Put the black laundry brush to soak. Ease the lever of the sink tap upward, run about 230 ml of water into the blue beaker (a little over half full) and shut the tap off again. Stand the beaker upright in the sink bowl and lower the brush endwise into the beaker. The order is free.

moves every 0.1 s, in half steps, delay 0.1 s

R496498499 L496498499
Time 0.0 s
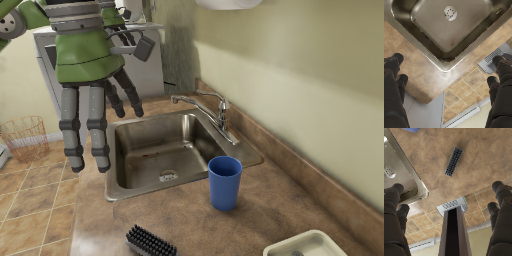C529 R467541323505600504489505401126t518426647i518574647m482574647r482426647e392509312 L432534455509600497454501411126t518574647i518426647m482426647r482574647e363502425

R496502499 L496502499
R498512500e504514501 L498512500e504514503
R498526500e506528501 L498526498e504528501
R498538498e504540501 L498538498e504540501
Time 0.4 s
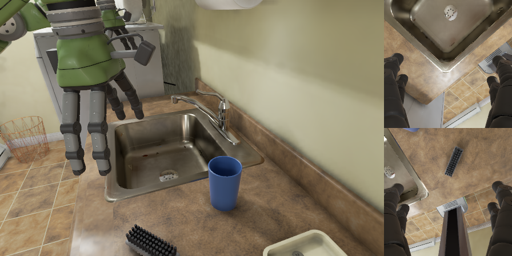C529 R466542323505600504489505401126t518426647i518574647m482574647r482426647e392510312 L432535455509600497454501411126t518574647i518426647m482426647r482574647e363503425

R498548498e504548501 L498548500e504550501
R498550500e504550501 L498550500e504552503
R496546499e504548501 L496546499e502548500
R496540499e504544501 L496540499e502544500
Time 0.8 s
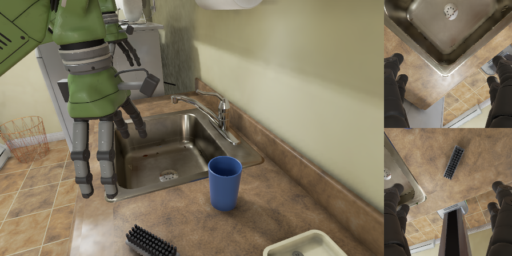C529 R467553323505600504489505401126t518426647i518574647m482574647r482426647e393520312 L432545455509600497454501411126t518574647i518426647m482426647r482574647e363513425

R496540499e504544501 L496540499e504544501
R496544499e504546501 L496544499e504546501
R498542500e504542501 L496542497e504542501
R498538500e504538501 L498536498e504538501
